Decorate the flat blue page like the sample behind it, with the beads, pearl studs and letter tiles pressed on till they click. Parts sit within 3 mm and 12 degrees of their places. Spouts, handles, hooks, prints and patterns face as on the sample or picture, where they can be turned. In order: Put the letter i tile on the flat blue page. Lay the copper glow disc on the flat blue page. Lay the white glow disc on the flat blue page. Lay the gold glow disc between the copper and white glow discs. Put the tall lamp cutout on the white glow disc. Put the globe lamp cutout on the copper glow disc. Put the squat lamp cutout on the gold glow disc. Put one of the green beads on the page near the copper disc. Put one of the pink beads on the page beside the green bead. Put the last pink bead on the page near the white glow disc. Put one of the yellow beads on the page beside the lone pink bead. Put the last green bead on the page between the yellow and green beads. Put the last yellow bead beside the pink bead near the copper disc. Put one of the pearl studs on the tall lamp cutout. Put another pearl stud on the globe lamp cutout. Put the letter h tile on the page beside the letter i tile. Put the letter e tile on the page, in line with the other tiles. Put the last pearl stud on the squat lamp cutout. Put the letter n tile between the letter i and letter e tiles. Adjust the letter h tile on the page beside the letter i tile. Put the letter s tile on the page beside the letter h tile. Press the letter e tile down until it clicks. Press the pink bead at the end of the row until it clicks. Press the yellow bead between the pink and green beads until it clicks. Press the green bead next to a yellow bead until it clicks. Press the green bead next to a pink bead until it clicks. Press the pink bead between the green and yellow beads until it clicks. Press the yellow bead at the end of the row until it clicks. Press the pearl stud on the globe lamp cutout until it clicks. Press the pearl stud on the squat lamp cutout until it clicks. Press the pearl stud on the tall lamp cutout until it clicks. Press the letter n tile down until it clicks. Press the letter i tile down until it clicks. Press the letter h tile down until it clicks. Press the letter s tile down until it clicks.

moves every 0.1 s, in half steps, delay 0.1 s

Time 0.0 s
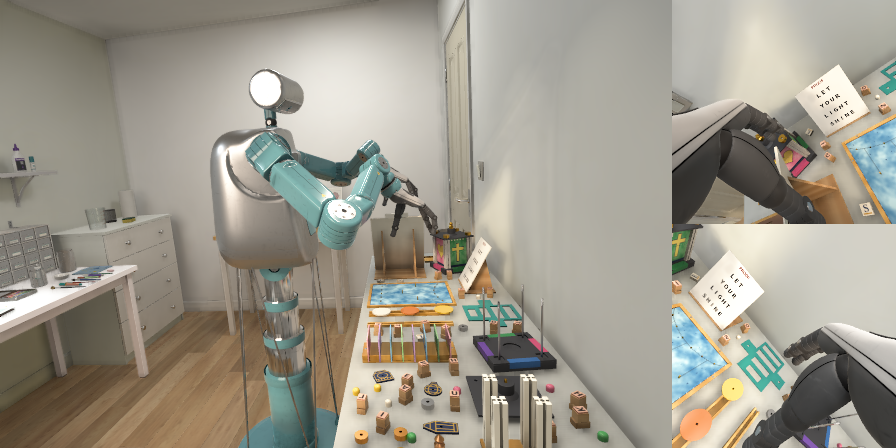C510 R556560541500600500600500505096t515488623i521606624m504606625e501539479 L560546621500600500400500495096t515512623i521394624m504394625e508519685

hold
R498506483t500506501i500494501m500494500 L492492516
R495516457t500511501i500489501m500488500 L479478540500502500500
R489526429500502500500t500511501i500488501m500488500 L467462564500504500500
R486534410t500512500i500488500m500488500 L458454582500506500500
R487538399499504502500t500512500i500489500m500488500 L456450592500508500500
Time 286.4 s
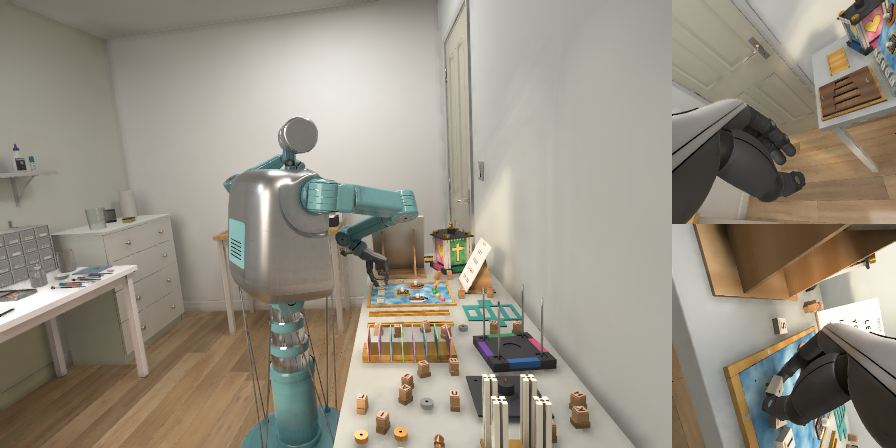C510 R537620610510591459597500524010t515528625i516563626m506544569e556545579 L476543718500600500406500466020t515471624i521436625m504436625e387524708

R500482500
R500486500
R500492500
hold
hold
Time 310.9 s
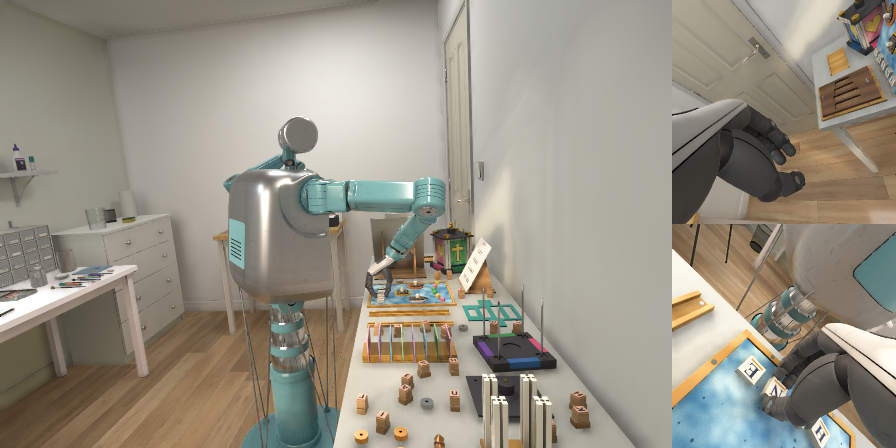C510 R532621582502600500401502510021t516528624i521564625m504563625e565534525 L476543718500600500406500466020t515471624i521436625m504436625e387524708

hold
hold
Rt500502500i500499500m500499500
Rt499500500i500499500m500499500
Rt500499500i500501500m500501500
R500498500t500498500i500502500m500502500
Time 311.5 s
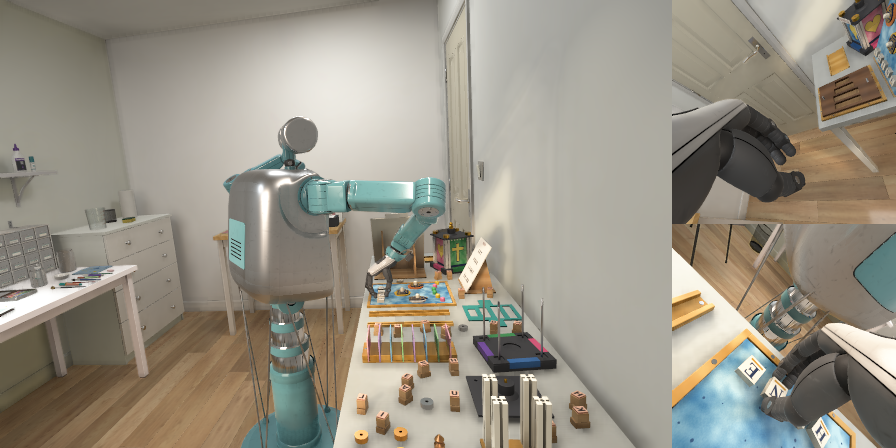C510 R532621582502600500401502510022t516527625i521564625m504563626e565534525 L476543718500600500406500466020t515471624i521436625m504436625e387524708

R500492500t500498500i500503500m500503500
R499484502500502500500t500497500i500504500m500503500
R500470506500508500500i500504500m500506500
R501462513500516500500
R504466526499524502500i500502500m500503500
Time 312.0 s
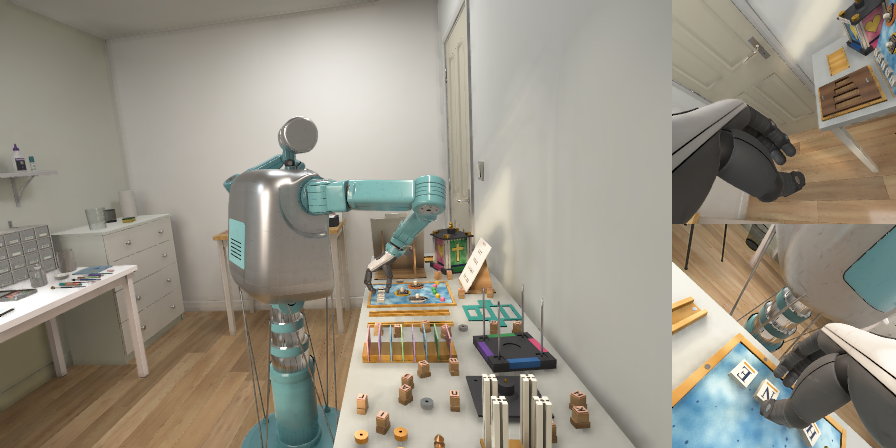C510 R532617583502600500401502514030t516524625i521569625m504569626e565532524 L476543718500600500406500466020t515471624i521436625m504436625e387524708

R505474536499530502500
R509482546500534500500
R508488548500534500500
R506494547500534500500
R506498547500532500500
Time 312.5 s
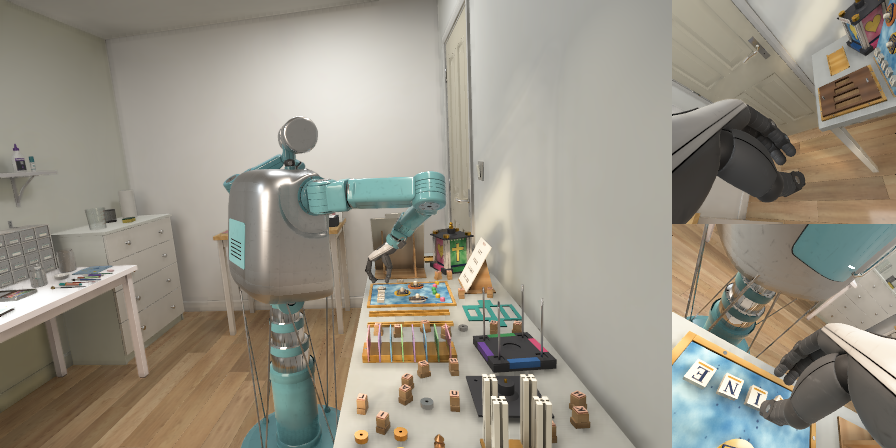C510 R534611593501600499409502541032t516523625i521570625m504570626e565529524 L476543718500600500406500466020t515471624i521436625m504436625e387524708

R506508539500526500500
R505514528500516500500
R501512513
R501504504502502501500
R500500500
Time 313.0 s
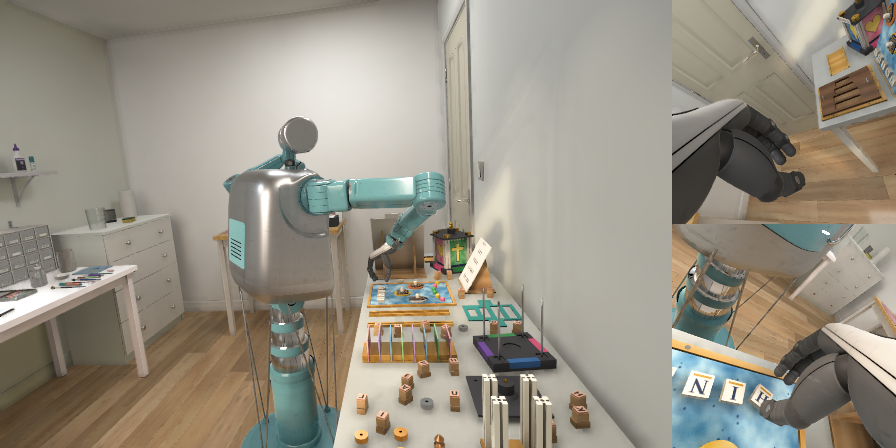C510 R535613600501600498417502555032t516523625i521570625m504570626e566530529 L476543718500600500406500466020t515471624i521436625m504436625e387524708

hold
R500502500
R500510500501500498500
R500520500
R500526500
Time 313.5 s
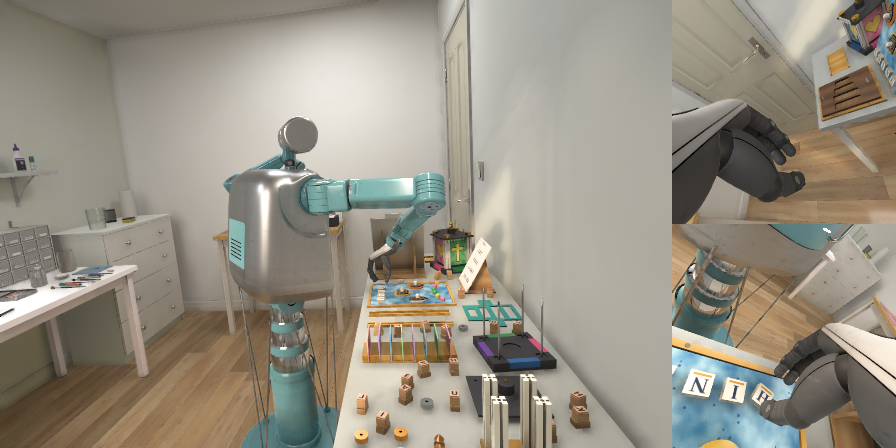C510 R535614601502600499417502556032t516523625i521570625m504570626e566530529 L476543718500600500406500466020t515471624i521436625m504436625e387524708

R501526498
R501524498
R500522500
R500516500
R500508500
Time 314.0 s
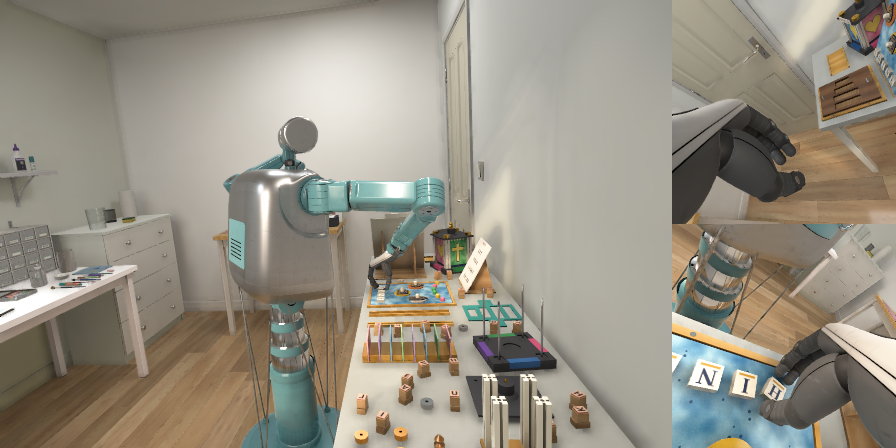C510 R535621600502600499417502556032t516523625i521570625m504570626e566534531 L476543718500600500406500466020t515471624i521436625m504436625e387524708

R500504500
hold
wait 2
Rt500506500i500495500m500494500
hold
Ri500495500m500494500
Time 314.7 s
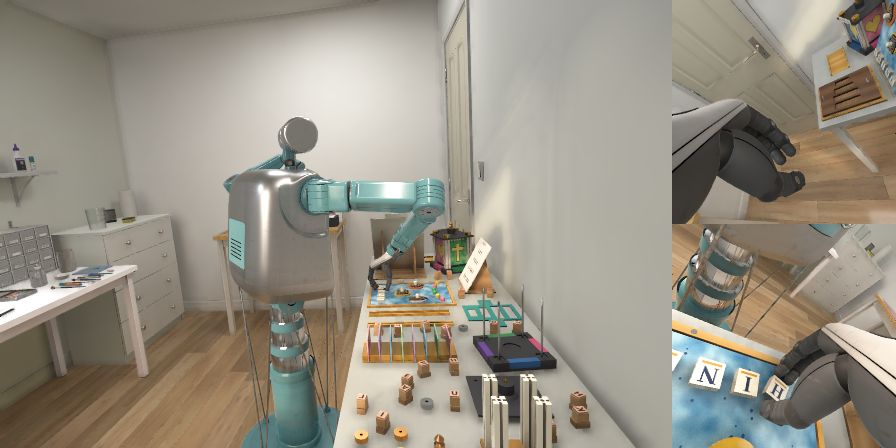C510 R535622600502600499417502556030t516524625i521569625m504569626e566535531 L476543718500600500406500466020t515471624i521436625m504436625e387524708

Rt499505500i500495500m500494500
Rt499500500i500495500m500497500
Rt500504499i500498499m500499499
hold
Ri500500499
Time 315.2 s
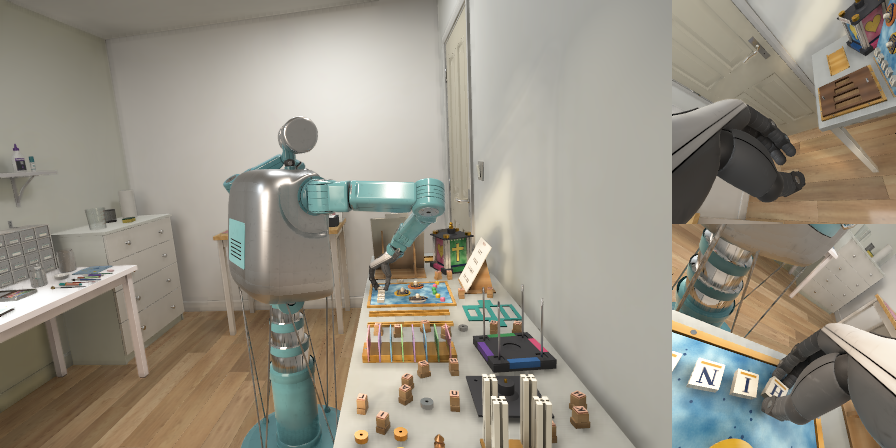C510 R535621600502600499417502556021t515527625i521564626m504564626e566535531 L476543718500600500406500466020t515471624i521436625m504436625e387524708

R500500500500494500500
R500500500500482500500
R500500500500474500500
R500500500500470500500
R500500500500470500500
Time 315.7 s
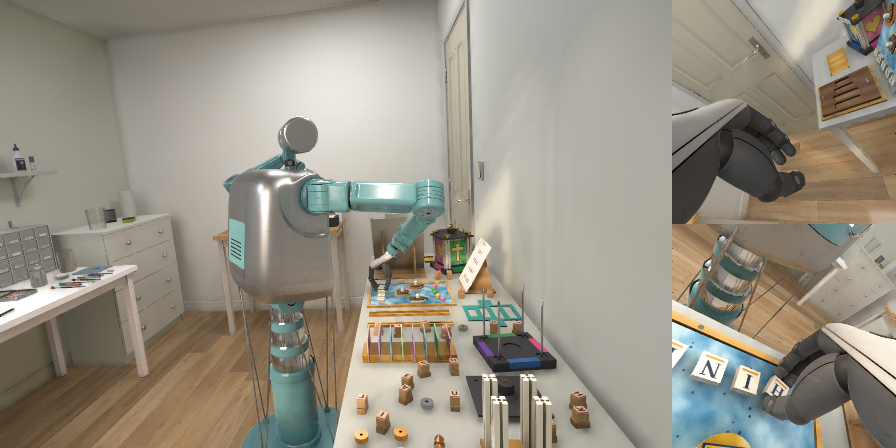C510 R536622600502600499411502546021t515529625i521565625m504565625e566536533 L476543718500600500406500466020t515471624i521436625m504436625e387524708

R500500500500470500500
R500500500500470500500
R500500500500468500500
R500500500498476499500
hold
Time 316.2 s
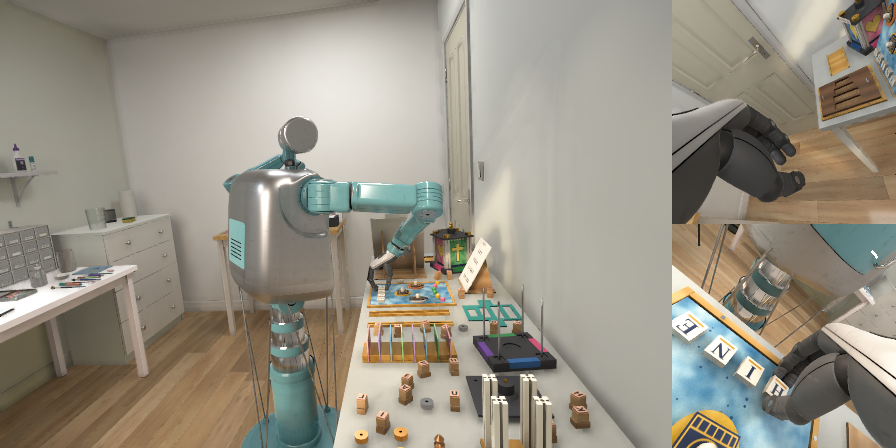C510 R536622600502600500402502520021t515529625i521565625m504565625e567537539 L476543718500600500406500466020t515471624i521436625m504436625e387524708

R500500500500498500500
Re501494502
hold
hold
hold
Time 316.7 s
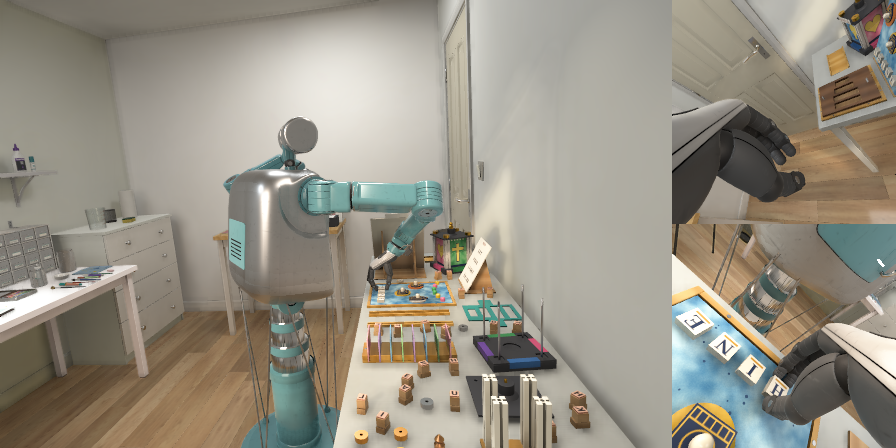C510 R536622600502600500401502515021t515529625i521565625m504565625e567537540 L476543718500600500406500466020t515471624i521436625m504436625e387524708

Rt500501500i500499500
R500502500t500501500i500501500m500500501
R500500500t500499500m500501500
R500498500t500498500i500502500m500502500
R500492500t500497500i500503500m500503500
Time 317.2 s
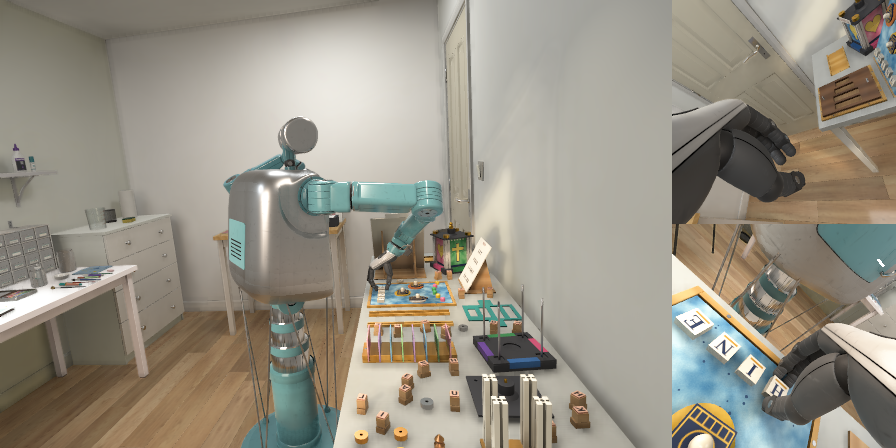C510 R536621600502600500401502515022t515528625i521566625m504565626e567536540 L476543718500600500406500466020t515471624i521436625m504436625e387524708

R499484502t500497500i500503500m500504500
R506470508t500496500i500503500m500504500
R516460517500504500500
R534460538500508500500
R549466556500510500500
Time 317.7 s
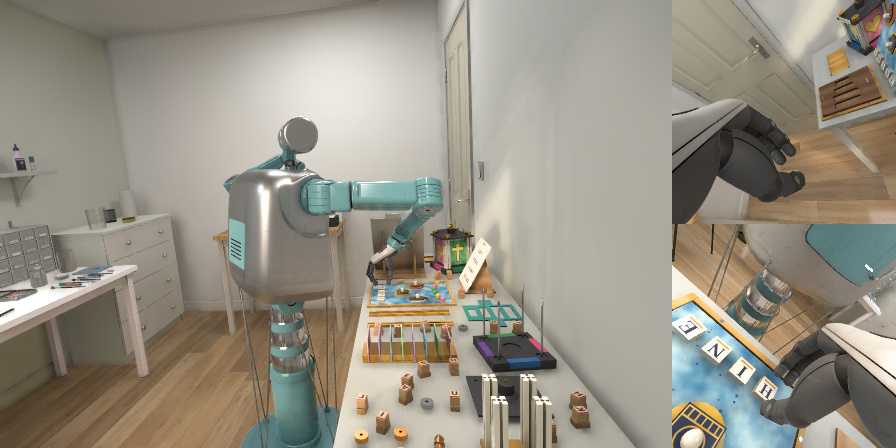C510 R537616602502600500401502516031t515524625i521570625m504570626e567533540 L476543718500600500406500466020t515471624i521436625m504436625e387524708

R559476567500512500500
R561484567500512500500
R553490559500512500500
R543494548500510500500
R530504535
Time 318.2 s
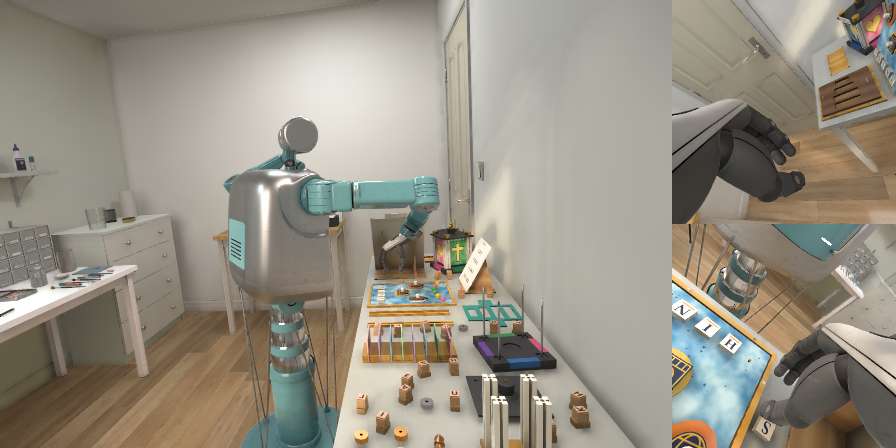C510 R551610618501600500403501526032t515523625i521570625m504570626e567533551 L476543718500600500406500466020t515471624i521436625m504436625e387524708

R521512522501502498500
R510510511t500501500
hold
hold
hold
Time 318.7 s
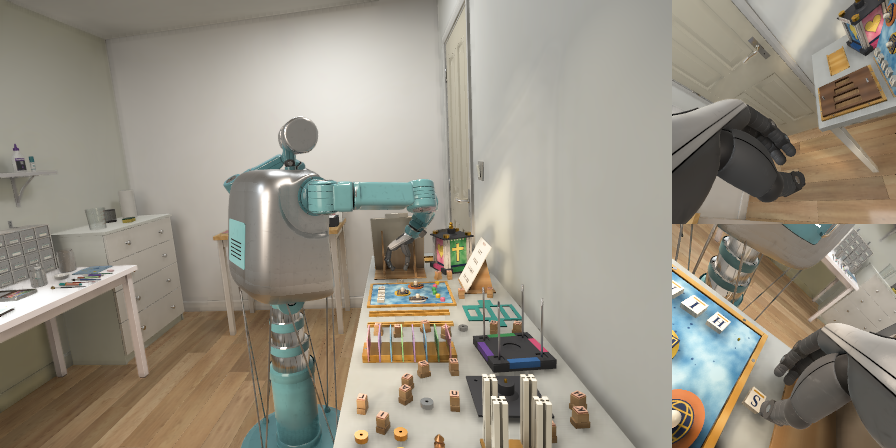C510 R556611623502600499404502528032t515523625i521570625m504570626e566536557 L476543718500600500406500466020t515471624i521436625m504436625e387524708

R502518499
R502538499
R500548500
R498544499
R498534499
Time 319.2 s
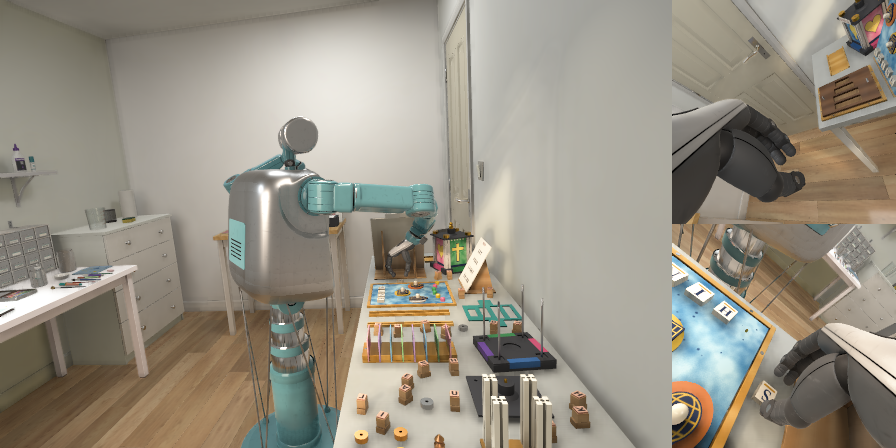C510 R556618623502600499404502529032t515524625i521570625m504570626e565539558 L476543718500600500406500466020t515471624i521436625m504436625e387524708

R500524500
R500516500
R500510500
hold
hold
Rt500506500i500496500m500495500
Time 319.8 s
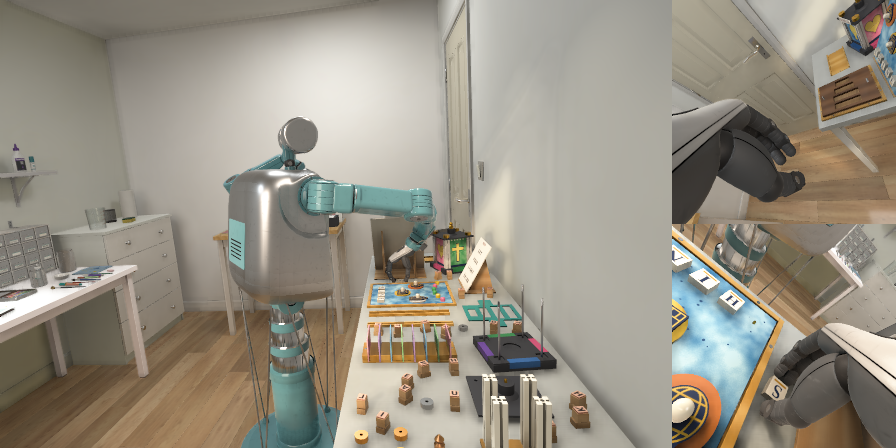C510 R556623623502600500404502529031t515524625i521570625m504570625e564543559 L476543718500600500406500466020t515471624i521436625m504436625e387524708

R500500500
Rt500506500i500495500m500495500
Rt500506500i500495500m500495500
Rt500500499i500495500m500495500
Rt500503499i500499500m500499500
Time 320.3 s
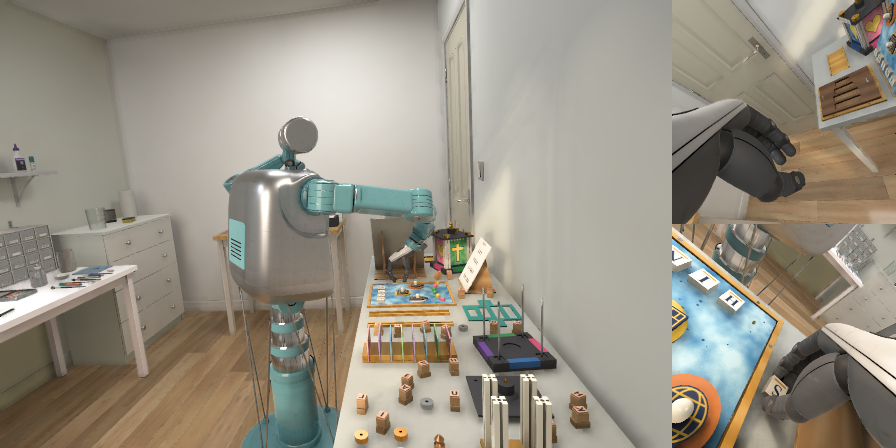C510 R556623623502600500404502529021t515529625i521566626m504565626e564543559 L476543718500600500406500466020t515471624i521436625m504436625e387524708

Rt500506498i500499499m500500499
Rt500508498i500499499m500499499
Rt500507499
R500500500t500505499i500497499
R500496500
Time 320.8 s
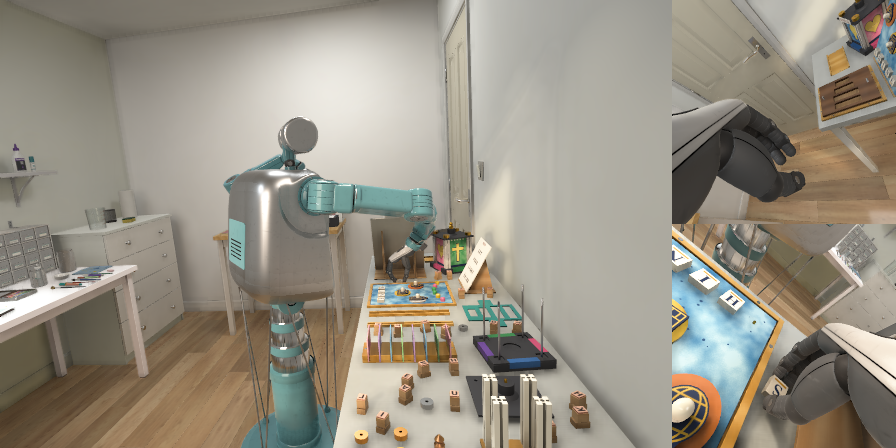C510 R556623623502600499404502529020t515530624i521566625m504565626e564543559 L476543718500600500406500466020t515471624i521436625m504436625e387524708

R500492500
R500484500
R500478500
R500470500
R500468500
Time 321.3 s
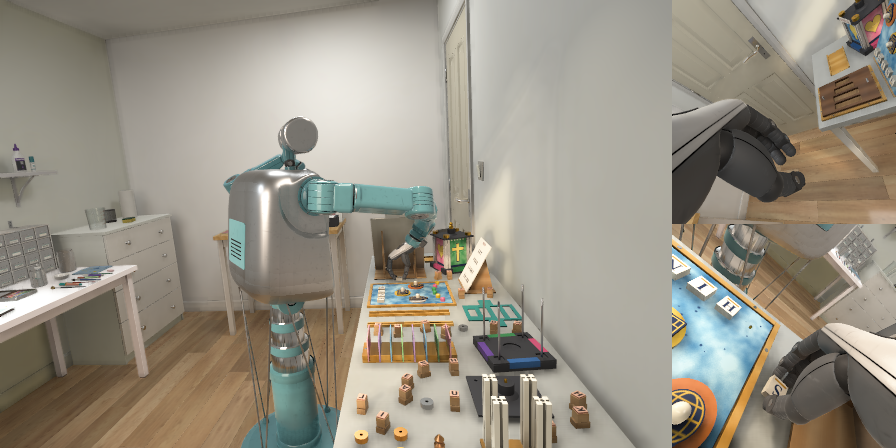C510 R556619623502600499404502528020t515530625i521565625m504565626e565541558 L476543718500600500406500466020t515471624i521436625m504436625e387524708

R500478500
hold
hold
hold
R484498490500498500500
R467494477500494500500
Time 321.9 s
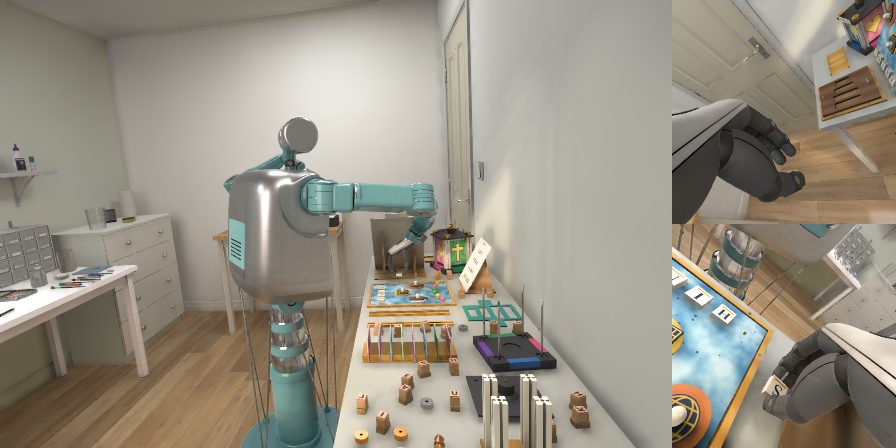C510 R556616623502600500404502529020t515530625i521565625m504565626e566538557 L476543718500600500406500466020t515471624i521436625m504436625e387524708

R451496465500486500500e506482470
R441502458500482500500e505484474
R439506457500482500500
R446508463499484502500
R461510473499488502500
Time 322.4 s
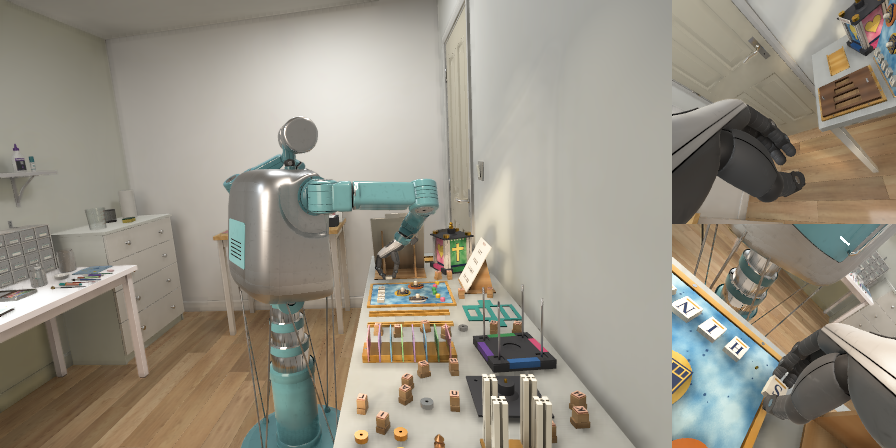C510 R544616614502600500402502517020t515530625i521565625m504565626e567535551 L476543718500600500406500466020t515471624i521436625m504436625e387524708

R474514481500492500500
R486514490
R495512497
R500508500
hold
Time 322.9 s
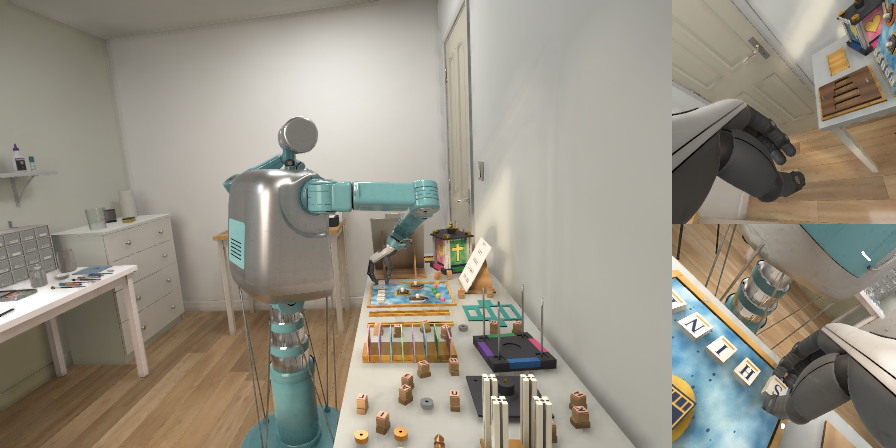C510 R537619610502600500401502511020t515530625i521565625m504565626e567536549 L476543718500600500406500466020t515471624i521436625m504436625e387524708

hold
hold
R499504502
R499508502
R500508500
R502506501
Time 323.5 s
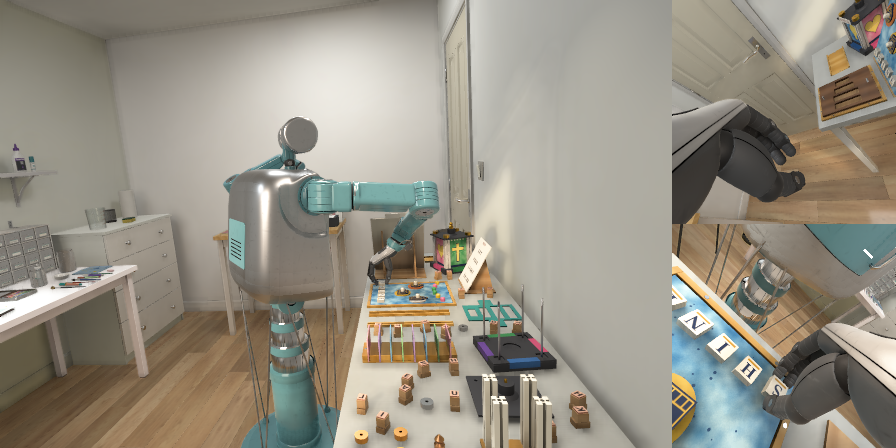C510 R537620610502600500401502511020t515530625i521565625m504565626e567537550 L476543718500600500406500466020t515471624i521436625m504436625e387524708

R502506501
R500506500
hold
hold
hold
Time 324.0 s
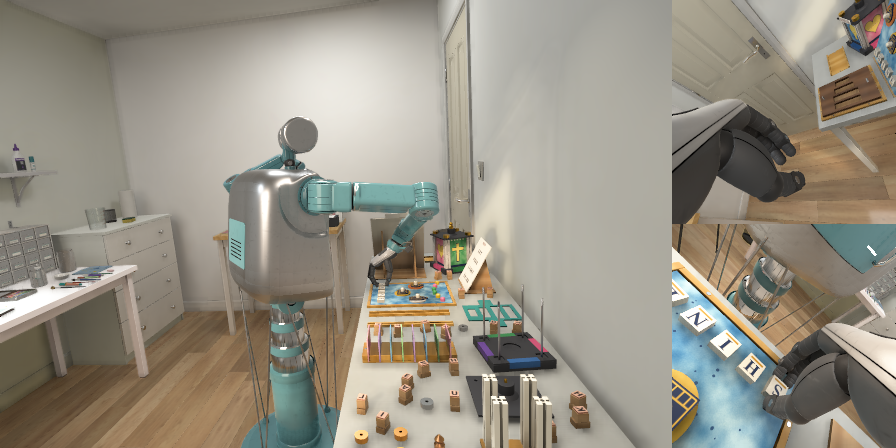C510 R537621610502600500401502511020t515530625i522565625m504565626e567538550 L476543718500600500406500466020t515471624i521436625m504436625e387524708

Rt501503500i500499500
R500502500t500501500i500500501m500501500
R500500500t500499500i500501500
R500498500t500498500i500502500m500502500
R500492500t500497500i500502499m500503500
R500484500t500497500i500503500m500503500
